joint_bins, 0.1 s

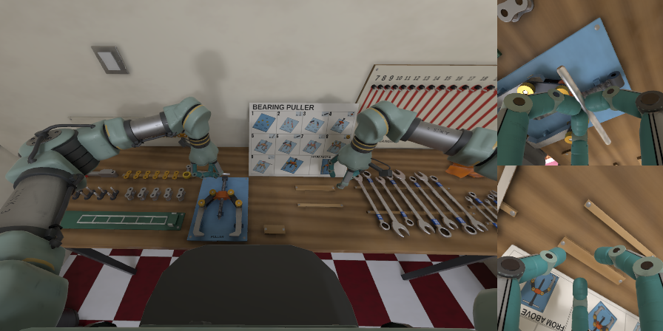R joints 92 57 -94 104 -123 105 97, 493 -327 101, 0 0 -100, -11 99 0, 37, tips 0 -26 147, 23 13 147, -23 13 147. L joints 85 33 -85 101 -130 112 30, 511 140 101, -1 -3 -100, 100 -1 -1, 5, tips 0 14 132, 6 -4 132, -8 -5 131. Torso joints 328. Base. Head 0 46. Camera 122 -1 564, 69 0 -73, 0 -100 0

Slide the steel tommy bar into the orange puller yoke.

128 128 128 128 128 128 128 67 128 128 128 128 128 128 128 128 128 122 130 128 119 128 119 121 0 128 128 128 128 128 128 128 128 128 128 128 128 128 128 128
